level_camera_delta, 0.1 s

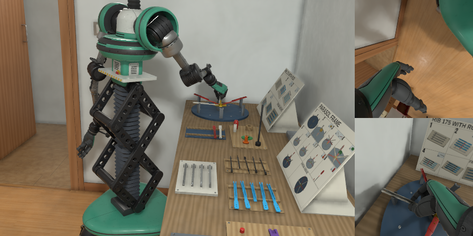R 287 599 2129, 3 90 44, 99 2 -12, 0, tips 15 36 124, 16 56 126, 7 45 63, -10 43 56, -22 42 51. L -556 938 1981, -60 51 -62, 1 -76 -65, 96, tips 15 12 123, 21 -106 124, 4 -106 125, -13 -107 122, -28 -104 102. Base. Camera 1426, 1 33 94, 100 -4 0

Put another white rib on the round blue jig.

R500500500t500500499i500500499m500500500r500499500l500500500 L500500500t500500500 B500500500
